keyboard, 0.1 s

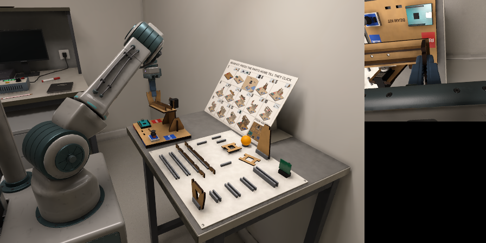R -136 357 1054, 8 98 -18, -40 20 89, 5. Base. Camera 1370, 0 43 90, 100 1 0

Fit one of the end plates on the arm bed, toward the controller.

> z13
